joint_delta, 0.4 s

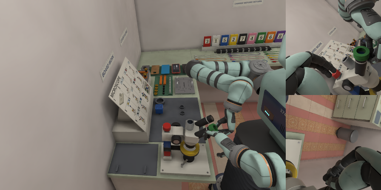R joints 100 35 -58 128 106 -108 21, 375 33 1074, 72 -17 -68, -23 86 -46, 0, tips 11 39 103, 18 39 105, 4 45 103. L joints 51 78 -17 128 121 -55 8, 420 134 1124, 20 -42 -89, -36 81 -46, 54, tips 12 -6 105, 17 -73 105, 3 -73 105. Torso joints 223. Base. Camera 623 505 1681, 3 -79 -62, -99 5 -12

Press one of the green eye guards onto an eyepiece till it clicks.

R503492487514491501524500t502498501i501500500m500502501 L500500500500500500501501t500500500i500500500m500500500
